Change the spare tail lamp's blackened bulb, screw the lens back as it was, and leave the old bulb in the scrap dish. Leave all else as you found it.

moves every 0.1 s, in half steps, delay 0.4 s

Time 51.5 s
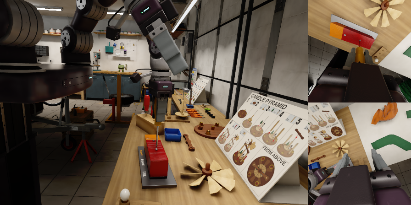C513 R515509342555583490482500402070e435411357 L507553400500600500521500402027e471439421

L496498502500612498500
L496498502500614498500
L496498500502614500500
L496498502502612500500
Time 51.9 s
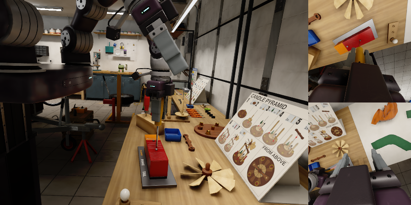C513 R515509342555583490482500402070e435411357 L507553399500600500434500425027e471439421

L498498502502612498500
L498498502500614498500
L496498502500608498500
L498498502500582500500
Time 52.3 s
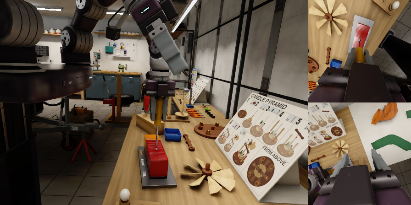C513 R515509342555583490482500402070e435411357 L506553399500600500400500499027e471439421

L498498502500552500500
L498498502500526500500
hold
hold
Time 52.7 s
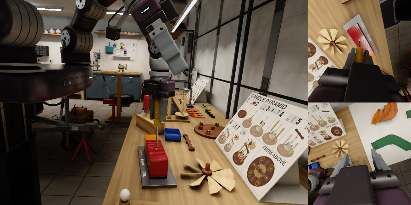C513 R515509342555583490482500402070e435411357 L506553400500600500426500567027e471439421

L498502500
L500508502500496498500
L500508502500478498500
L498504504500456500500
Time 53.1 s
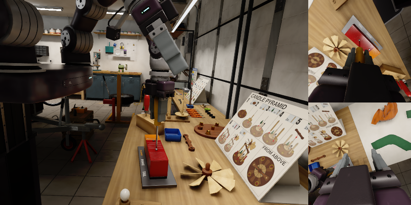C513 R515509342555583490482500402070e435411357 L506553400499600500434500575027e471439421

L498502504500426500500
L498502504500400500500
L498502502500388502500
L498502502500386502500
